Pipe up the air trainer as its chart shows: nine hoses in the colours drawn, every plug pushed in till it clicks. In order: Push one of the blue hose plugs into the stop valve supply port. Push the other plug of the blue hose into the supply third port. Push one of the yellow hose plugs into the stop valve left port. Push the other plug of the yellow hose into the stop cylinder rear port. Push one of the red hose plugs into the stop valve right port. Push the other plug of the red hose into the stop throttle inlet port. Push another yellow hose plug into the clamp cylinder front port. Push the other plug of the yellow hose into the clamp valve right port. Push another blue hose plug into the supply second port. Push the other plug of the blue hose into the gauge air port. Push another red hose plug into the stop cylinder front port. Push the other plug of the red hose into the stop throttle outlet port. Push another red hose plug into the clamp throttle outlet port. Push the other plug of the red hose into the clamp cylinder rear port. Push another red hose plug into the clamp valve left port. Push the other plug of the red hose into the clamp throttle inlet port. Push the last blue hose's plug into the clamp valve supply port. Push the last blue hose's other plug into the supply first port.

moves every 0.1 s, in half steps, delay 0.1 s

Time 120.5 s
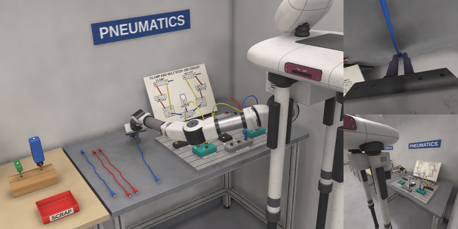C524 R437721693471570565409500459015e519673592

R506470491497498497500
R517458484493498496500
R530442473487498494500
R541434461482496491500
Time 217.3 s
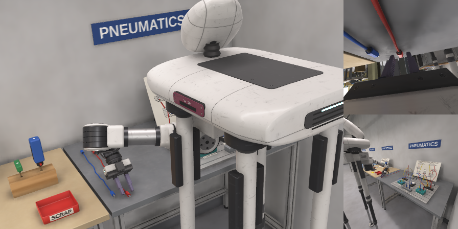C524 R446724565538571441584500554032e435639521

R500504500
hold
hold
R500502500500500500469
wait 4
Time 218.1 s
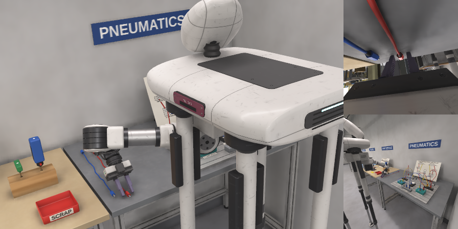C524 R446726565538571441584500554031e435640522

hold
hold
hold
R501498498
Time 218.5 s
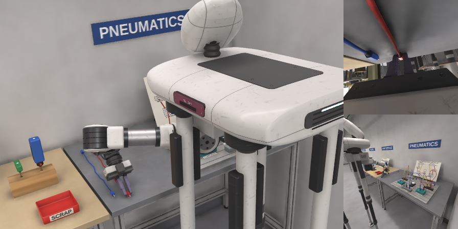C524 R446726565538571441584500554015e435640522

R501492498
R500482500
R500474500
R500476500
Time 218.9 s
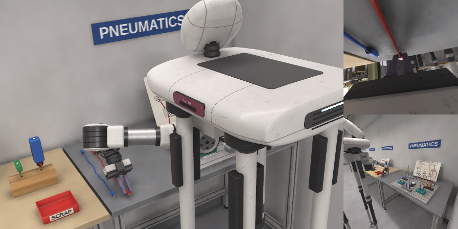C524 R446722565538571441584500554015e436637521

hold
hold
hold
R500492500
R499482502502500501500
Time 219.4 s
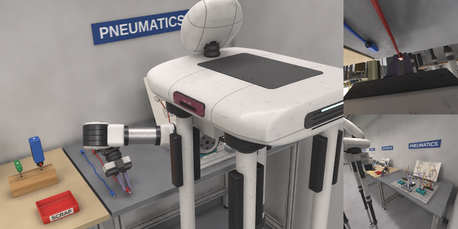C524 R446721565538571441584500554015e436636521

R501470513505498503500
R506460524509498506500
R510446542514498510500
R511434559521496514500
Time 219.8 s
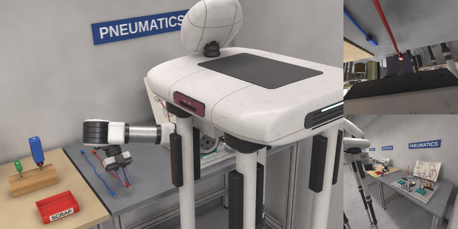C524 R447714568536575445584500555015e437630520

R517428577528494518500
R522428591534492521500
R530436597535492524500e506482502
R540446600537492526500e502490509
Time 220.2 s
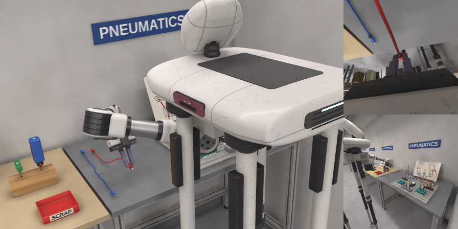C524 R450700583527588460581501558015e439623520

R552458599537494526500e495502517
R563470597537494526500e490510528
R574484594537492526500e493500542
R583494592537492526500e490502560
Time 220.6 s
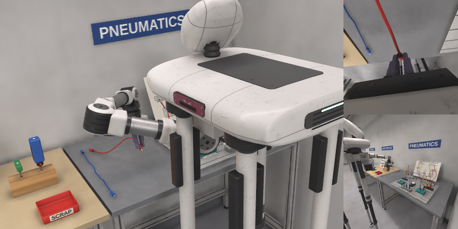C524 R462690606508599489578501563015e438622526

R589498592536494528500e491506582
R594502591536494528500e496498600
R596506583535494530500e503504621
R598510576534494530500e517496639
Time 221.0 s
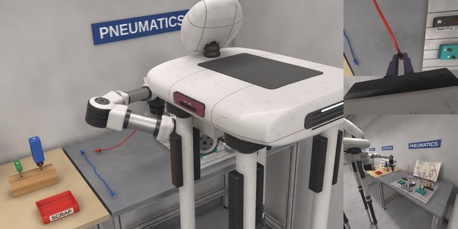C524 R481690625486598514574501567015e437622547

R605516565534494530500e530508659
R608520553533494532500e553510673
R609528541531494531500e579504678
R603532532530494529500e604500670
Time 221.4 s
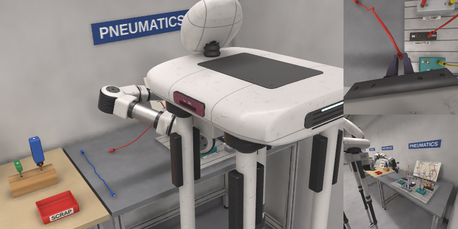C524 R500693637467588533571501570015e443624573

R588536521525494523500e611498643
R569538514518496517500e604500608
R545534510511498511500
R528530505507498506500
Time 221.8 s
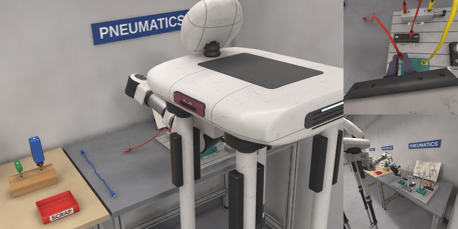C524 R519700643450573546568500573015e465623604

R512522501503498503500
R502514501
R500508500
hold
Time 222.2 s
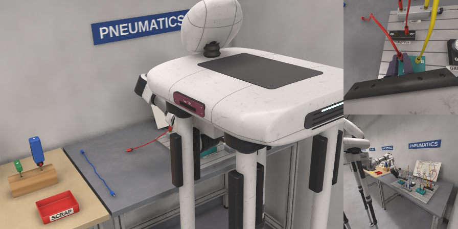C524 R523705644448570548568500574015e472626610

hold
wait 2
R500506500
R500510500
R500514500
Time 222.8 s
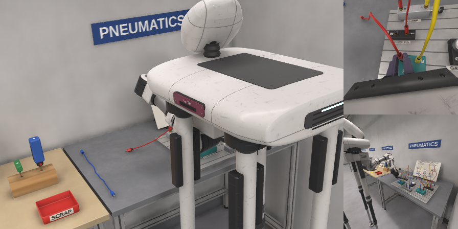C524 R523706644448570548568500574015e472627611

R500514500
R500514500
R500514500
hold
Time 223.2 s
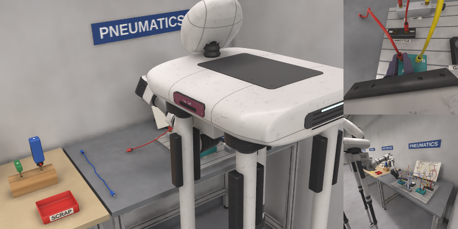C524 R523709644447570548568500574015e472629612

hold
hold
R500508500
R500510500
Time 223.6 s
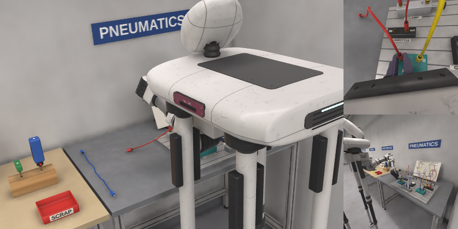C524 R523710644447570548568500574015e473629612

R500516500
R500522500
R500528500
R500530500
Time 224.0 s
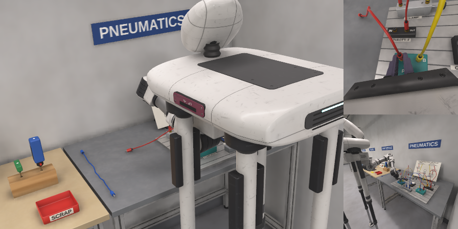C524 R523712644447569549568500574015e474631613

R500518500
R500510500
R500504500
R500498500
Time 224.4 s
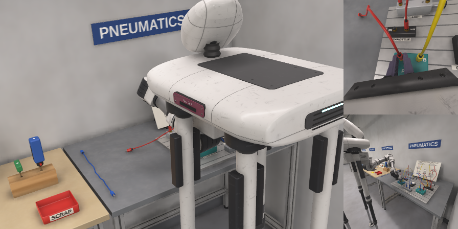C524 R523712644447569549568500574015e473630613

R500496500
hold
hold
hold
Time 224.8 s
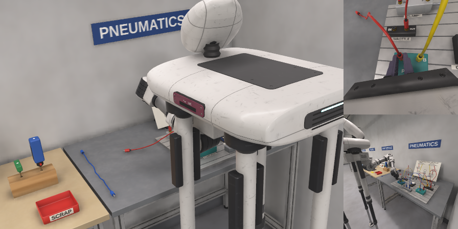C524 R523712644448570548568500574015e473630612

hold
hold
hold
hold
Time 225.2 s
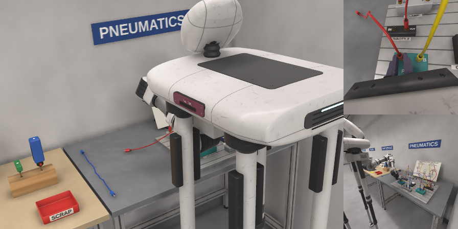C524 R523712644448571548568500574015e473630612

hold
hold
R500498500500500500517
R500500500
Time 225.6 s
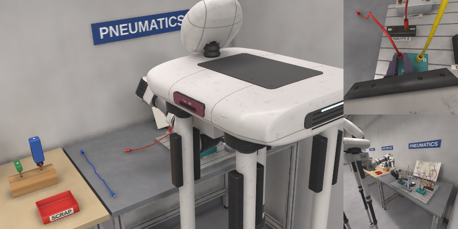C524 R523712644448571548568500574015e472630612

hold
R502498499
R503494497
R506486493
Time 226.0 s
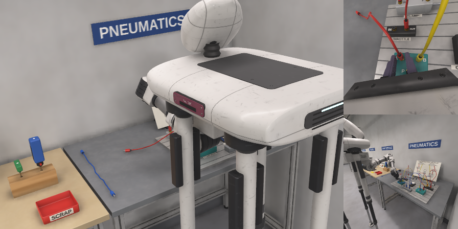C524 R523711644448571548568500574032e473630612

R509474490498496499500
R514462487495490495500
R514448487489480487500e489488487
R514436487485468479500e480492482
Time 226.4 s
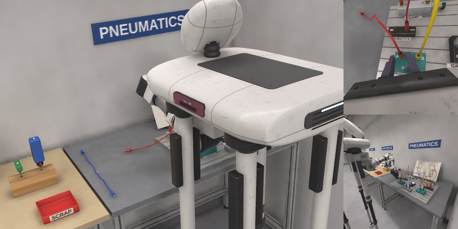C524 R525705641448573544564500577032e472627611

R511426489481454470500e478470473
R511424490480444459500e472464464
R510420494482436450500
R506422500484434444500
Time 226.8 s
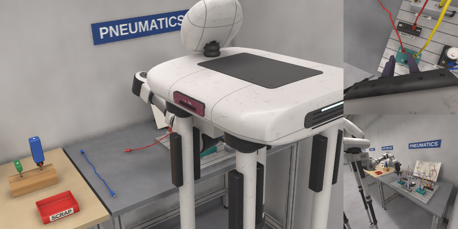C524 R528689639458589516533499594032e465622603

R504422507489436439500
R501424513497438435500
R492428521506442431500
R480432528514444433500
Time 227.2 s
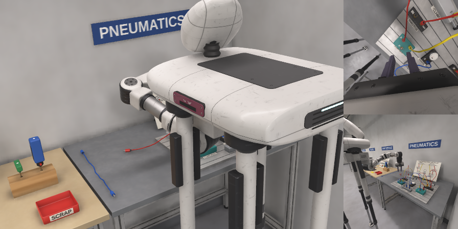C524 R529672640500600500488500599032e451629590

R463442531520440441500
R444452531521436452500
R420464528522428464500
R402474526519422476500
